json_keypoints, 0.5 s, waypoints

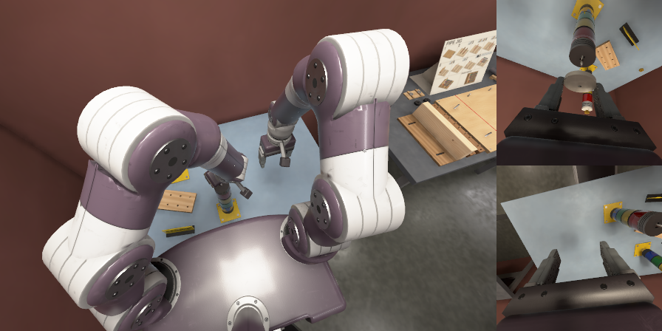R 330 -215 392, 0 0 -100, 0 100 0, 76. L 340 -19 382, 45 17 -88, -35 94 1, 56. Base. Camera 5 -21 999, 47 -15 -87, -30 -95 0
{"right": {"points": [329.2, -215.0, 512.0, 329.6, -263.1, 392.1, 329.9, -167.4, 392.0]}, "left": {"points": [286.3, -39.8, 487.6, 326.4, 16.5, 382.3, 353.0, -55.0, 381.9]}, "base": [0.0, 0.0, 0.000]}

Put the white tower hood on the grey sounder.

{"right": {"points": [329.0, -215.0, 512.1, 329.5, -262.9, 392.1, 329.8, -167.3, 392.0]}, "left": {"points": [281.2, -42.9, 465.4, 323.0, 8.9, 360.2, 346.2, -53.5, 359.8]}}
